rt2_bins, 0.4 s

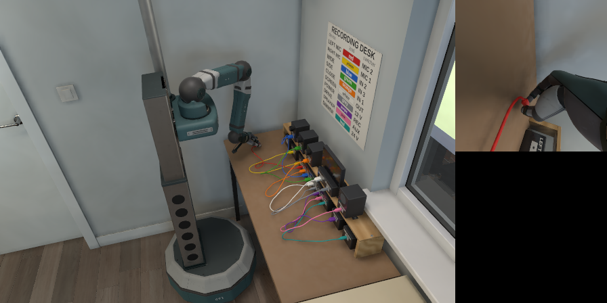R 410 243 22, 73 -10 -68, 14 99 0, 3, tips 15 34 124, 16 59 125, 7 45 62. Base. Camera -13 -1339 1219, 12 79 -60, 97 -21 -9

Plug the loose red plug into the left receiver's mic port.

0 91 152 129 130 143 146 255 128 128 128 128 128 128 128 128 128 128 128 128
